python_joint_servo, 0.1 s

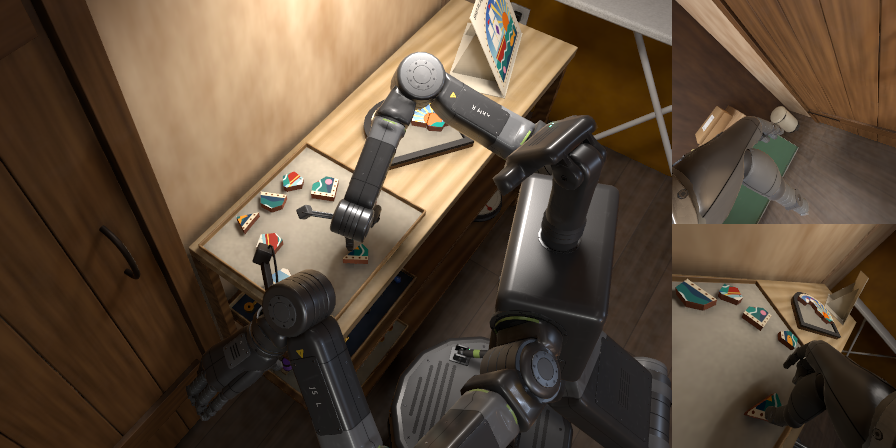R joints 118 10 -118 104 99 -99 169, 426 -94 74, 0 -1 -100, 12 -99 1, 43, tips 15 7 124, 15 87 126, 6 44 74, -10 40 66, -21 39 59. L joints 129 64 -80 102 74 -115 66, 448 398 364, 0 -1 -100, -76 -65 1, 96, tips 15 12 123, 21 -106 124, 4 -106 125, -13 -107 122, -28 -104 102. Torso joints 217. Base. Camera 189 665 1240, 20 -54 -82, -95 -33 -1
right.servo_j([2.064, 0.168, -2.066, 1.807, 1.734, -1.729, 2.950])
right.gripper.move(0.043)
right.move_thumb(0.015, 0.007, 0.124)
right.move_index(0.015, 0.087, 0.126)
right.move_middle(0.006, 0.044, 0.074)
right.move_ring(-0.010, 0.040, 0.066)
right.move_little(-0.021, 0.039, 0.059)
left.servo_j([2.259, 1.116, -1.394, 1.776, 1.298, -2.013, 1.153])
left.gripper.move(0.096)
left.move_thumb(0.015, 0.012, 0.123)
left.move_index(0.021, -0.106, 0.124)
left.move_middle(0.004, -0.106, 0.125)
left.move_ring(-0.013, -0.107, 0.122)
left.move_little(-0.028, -0.104, 0.102)
torso.move(0.217)
base.move(0.000, 0.000, 0.000)

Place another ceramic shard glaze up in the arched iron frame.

right.servo_j([2.021, 0.003, -2.012, 1.629, 1.765, -1.768, 2.920])
right.gripper.move(0.044)
left.servo_j([2.265, 1.112, -1.392, 1.772, 1.300, -2.019, 1.152])
torso.move(0.215)
